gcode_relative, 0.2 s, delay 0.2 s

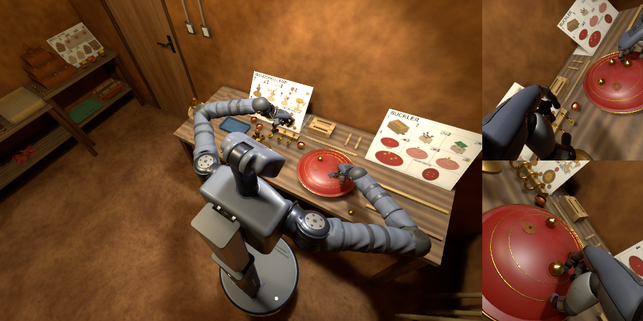R 522 -198 96, 0 0 -100, 84 54 0, 26, tips 15 19 124, 14 77 125, 7 44 74, -10 40 66, -21 39 60. L 491 130 312, 0 0 -100, -89 45 0, 29, tips 16 -17 107, 17 -77 108, 6 -44 74, -10 -40 66, -21 -39 60. Base. Camera -213 -275 1165, 41 44 -80, 60 -79 -12

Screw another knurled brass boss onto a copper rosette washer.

T1 G91 G1 X-9.3 Y-3.5 Z0.1 A0.0 B0.0 C0.0 S21.0
T1 M100 (index) 0.0 -1.1 0.0
